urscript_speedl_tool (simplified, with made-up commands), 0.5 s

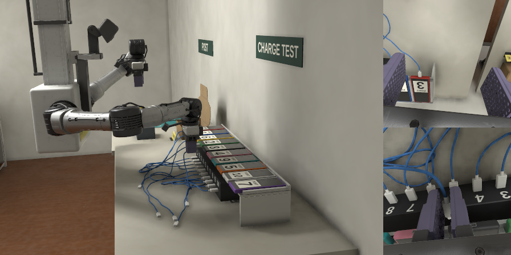R -18 486 1691, 0 100 0, -17 0 99, 12. L -265 265 2126, 0 100 0, -6 0 100, 94. Base. Camera 613, -1 23 97, 100 3 0

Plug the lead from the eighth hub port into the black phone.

right: speedl(in_tool([-0.054, 0.051, 0.011, 0.00, -0.02, 0.00]), a=5)
right: rq_move(255)
left: speedl(in_tool([0.000, 0.000, 0.000, 0.00, 0.00, 0.00]), a=5)
left: rq_move(0)
set_base([0.000, 0.000, 0.000])
